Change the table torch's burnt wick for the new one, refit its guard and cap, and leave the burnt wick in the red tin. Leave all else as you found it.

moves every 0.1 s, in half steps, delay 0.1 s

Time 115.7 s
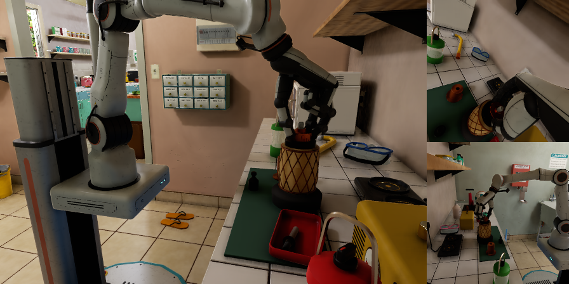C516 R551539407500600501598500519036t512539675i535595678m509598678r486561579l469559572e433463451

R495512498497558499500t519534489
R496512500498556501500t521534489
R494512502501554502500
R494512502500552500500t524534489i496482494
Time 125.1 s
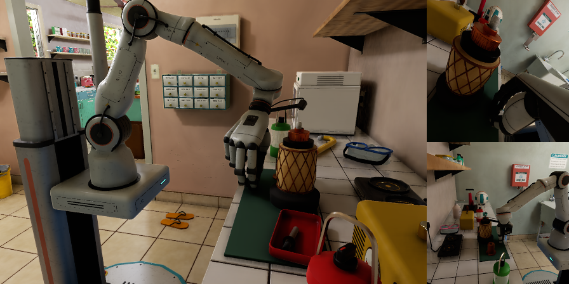C516 R527579426500600500444500417020t521545676i534587679m509586678r486557590l470556581e448468461

Rr500501496l500501497
Rt503517495r500501496l500500497
R497496499t503520494i498488496m500492496r500501496l500501497
R497484499t504526491i498485495m500489495r499501496l500501497
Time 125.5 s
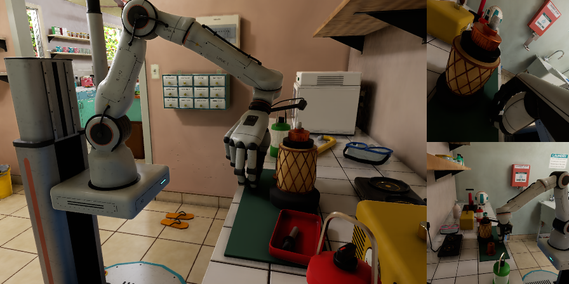C516 R527579426500600500444500417020t520546676i534587678m508585677r486558584l470558576e448468461

R497468499t504527491i498484495m500488495l500501497
R499442498500492500500t504528491r499502498l500501498
R499422498500484500500m499488495
R501404497500476500500t504530489i496483494m499487494r500502499
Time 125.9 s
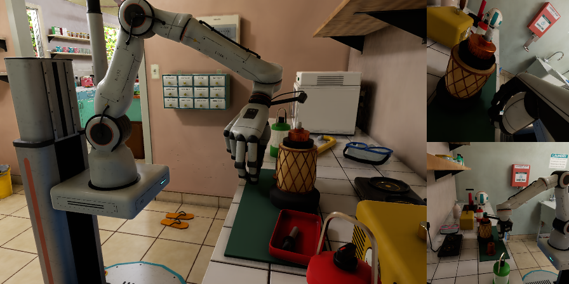C516 R527572426500600500446500416019t521546676i534587678m509585677r486559580l469559573e445466462

R502394495498468501500t505533487i496481493m499485493r500502499
R507390491498462501500t506537485i496479492m499483492
R510394487498460501500t506538485i496477492m499482492
R519394482497458499500
